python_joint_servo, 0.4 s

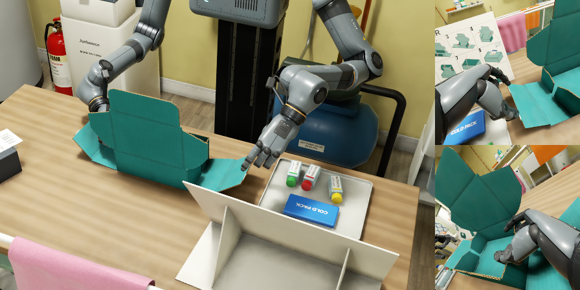R joints -1 14 -1 104 75 -53 23, 554 -116 67, 1 97 -26, 100 -4 -9, 34, tips 22 11 124, 26 78 125, 6 44 73, -13 41 65. L joints 6 43 -11 119 44 -64 37, 558 226 111, 3 -39 -92, -100 2 -5, 39, tips 16 -9 124, 27 -84 125, 6 -44 75, -13 -41 66. Torso joints 654. Base. Camera 1553 476 1001, -73 -25 -64, -35 93 3
right.servo_j([-0.012, 0.250, -0.023, 1.810, 1.312, -0.931, 0.409])
right.gripper.move(0.034)
right.move_thumb(0.022, 0.011, 0.124)
right.move_index(0.026, 0.078, 0.125)
right.move_middle(0.006, 0.044, 0.073)
right.move_ring(-0.013, 0.041, 0.065)
left.servo_j([0.097, 0.750, -0.200, 2.083, 0.760, -1.114, 0.646])
left.gripper.move(0.039)
left.move_thumb(0.016, -0.009, 0.124)
left.move_index(0.027, -0.084, 0.125)
left.move_middle(0.006, -0.044, 0.075)
left.move_ring(-0.013, -0.041, 0.066)
torso.move(0.654)
base.move(0.000, 0.000, 0.000)

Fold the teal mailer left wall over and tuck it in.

right.servo_j([-0.003, 0.246, -0.021, 1.769, 1.324, -0.936, 0.402])
right.gripper.move(0.036)
right.move_thumb(0.017, 0.011, 0.123)
right.move_index(0.026, 0.082, 0.125)
right.move_middle(0.006, 0.043, 0.073)
left.servo_j([0.071, 0.726, -0.164, 2.006, 0.778, -1.110, 0.702])
left.gripper.move(0.038)
left.move_index(0.026, -0.085, 0.125)
